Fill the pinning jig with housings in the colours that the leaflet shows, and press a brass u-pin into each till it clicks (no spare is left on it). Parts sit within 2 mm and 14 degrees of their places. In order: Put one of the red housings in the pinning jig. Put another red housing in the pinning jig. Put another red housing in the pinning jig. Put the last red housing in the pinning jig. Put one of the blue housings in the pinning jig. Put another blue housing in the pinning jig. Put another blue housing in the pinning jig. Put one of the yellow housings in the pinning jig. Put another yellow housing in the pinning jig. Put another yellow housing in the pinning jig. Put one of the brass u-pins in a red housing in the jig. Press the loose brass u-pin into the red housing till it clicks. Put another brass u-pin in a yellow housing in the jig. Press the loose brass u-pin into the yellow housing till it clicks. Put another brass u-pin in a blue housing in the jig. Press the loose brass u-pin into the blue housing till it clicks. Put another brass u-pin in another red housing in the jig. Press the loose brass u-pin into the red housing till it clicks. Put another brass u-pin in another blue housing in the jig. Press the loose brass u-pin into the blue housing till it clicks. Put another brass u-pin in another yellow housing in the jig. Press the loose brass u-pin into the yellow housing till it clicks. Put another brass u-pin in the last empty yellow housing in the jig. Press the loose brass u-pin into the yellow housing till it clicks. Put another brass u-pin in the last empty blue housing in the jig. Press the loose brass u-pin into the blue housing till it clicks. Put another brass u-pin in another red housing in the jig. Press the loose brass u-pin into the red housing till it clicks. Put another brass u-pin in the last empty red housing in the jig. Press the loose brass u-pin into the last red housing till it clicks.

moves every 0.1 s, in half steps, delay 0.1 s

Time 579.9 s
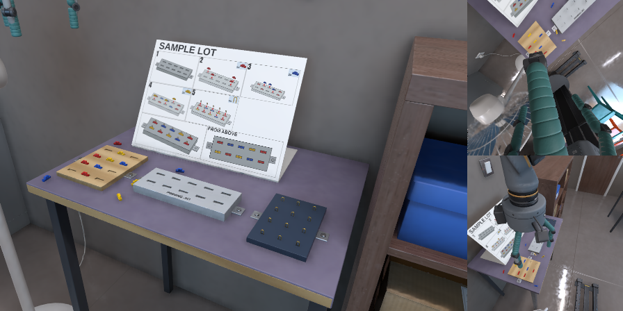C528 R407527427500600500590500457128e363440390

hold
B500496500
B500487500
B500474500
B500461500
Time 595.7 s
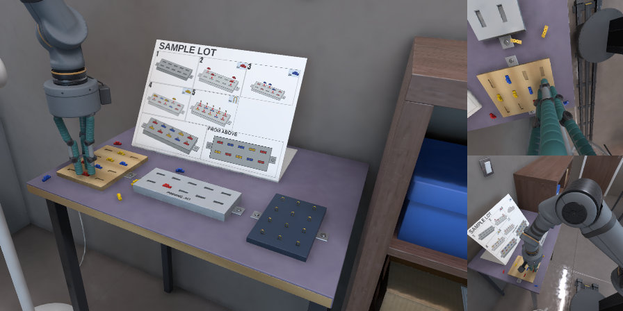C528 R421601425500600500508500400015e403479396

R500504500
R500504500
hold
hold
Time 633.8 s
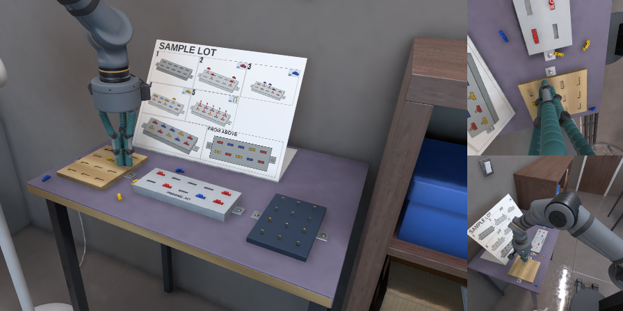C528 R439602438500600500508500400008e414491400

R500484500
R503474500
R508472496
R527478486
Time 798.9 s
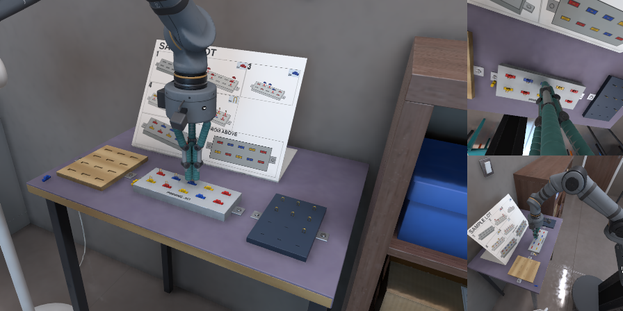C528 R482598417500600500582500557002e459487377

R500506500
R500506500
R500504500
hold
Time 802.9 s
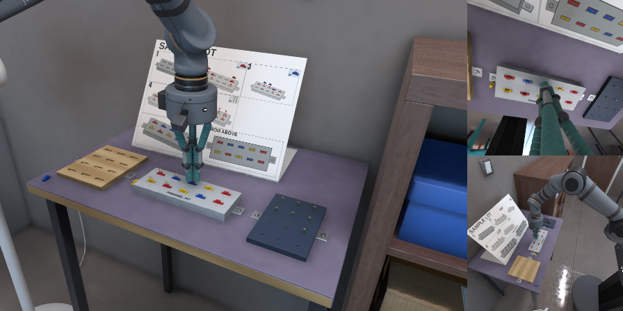C528 R482598417500600500582500557002e459487378

R498494499
R498498499
hold
R500504500
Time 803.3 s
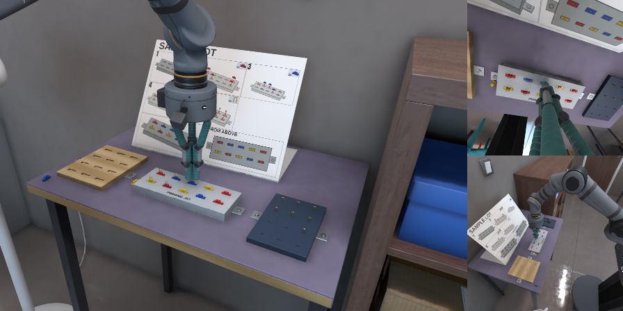C528 R482597417500600500582500557002e459486377

R500504500
R500504500
R500506500
R500506500
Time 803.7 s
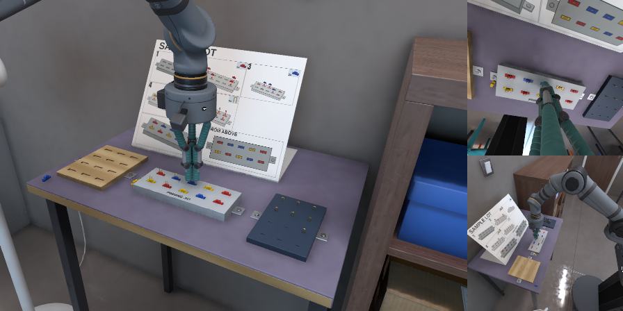C528 R482598417500600500582500557002e459487377

R500504500
hold
hold
hold
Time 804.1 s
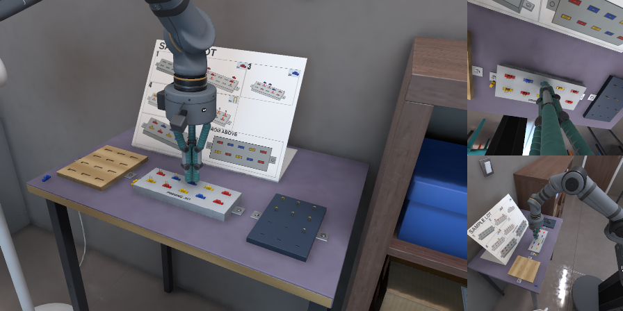C528 R482599416500600500582500557002e459487378

hold
R500500500
R500494500
R500492503
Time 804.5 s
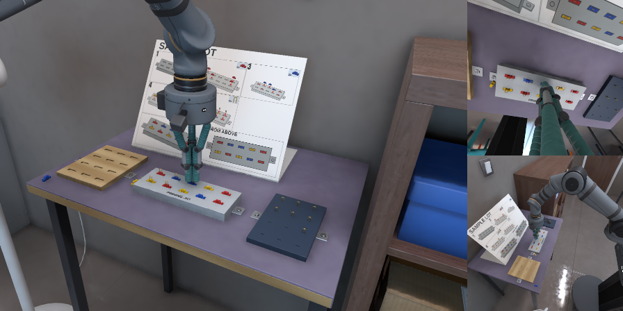C528 R482598416500600500582500557002e459487377

R500494503
hold
R500502500
R500504500
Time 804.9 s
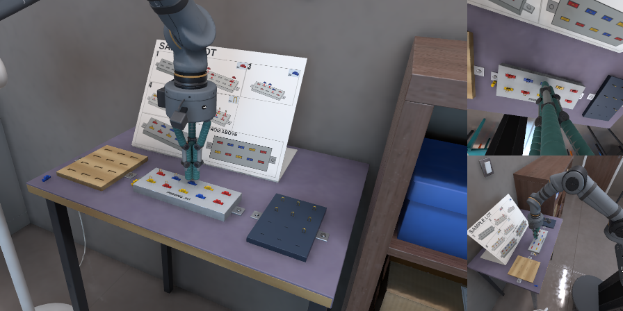C528 R482597417500600500582500557002e458486377

R500504500
R500504500
R500504500
R500504500
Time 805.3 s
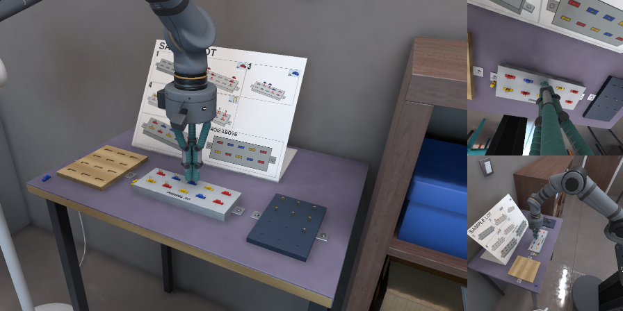C528 R482598417500600500582500557002e459487378

R500504500
R500504500
hold
hold
R500500500
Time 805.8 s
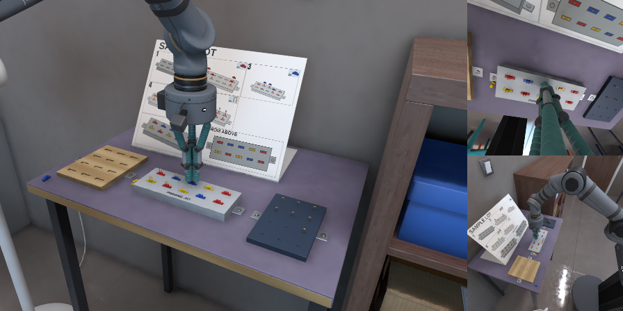C528 R482599417500600500582500557002e459487378

R500494500
R500490500
R500486500
R503480503
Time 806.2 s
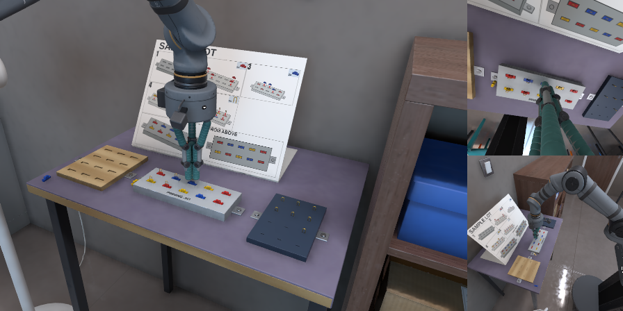C528 R482597417500600500582500557002e458486377

R508476506
R506484505
hold
R499500502
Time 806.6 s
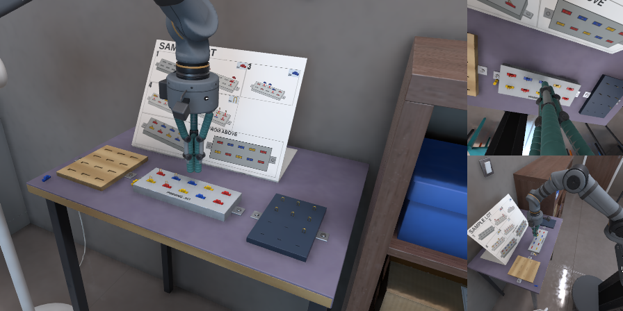C528 R483593418500600500582500557002e458485377

hold
hold
hold
hold
R498508496
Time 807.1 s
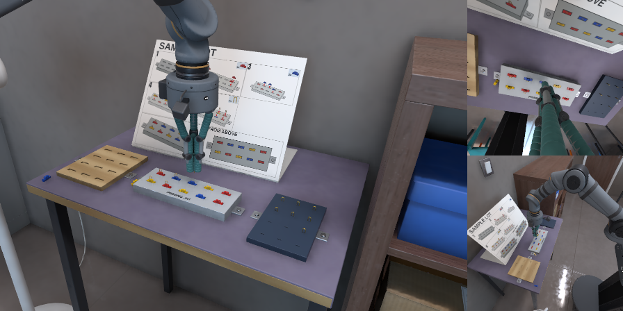C528 R483593418500600500582500557002e458485377

R495514493
R495516493
R497512497500498500500
R498510499
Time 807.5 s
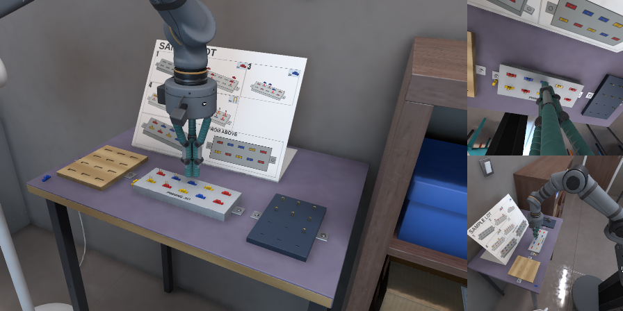C528 R482596417500600500582500557002e458486377

R500508500
R500508500
R500506500
R500506500
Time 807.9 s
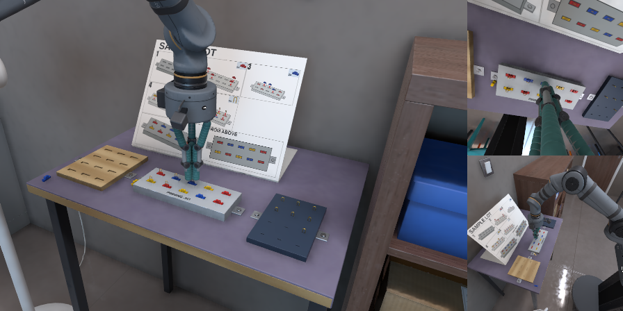C528 R482598417500600500582500558002e459487377

R500506500
R500504500
R500504500
hold
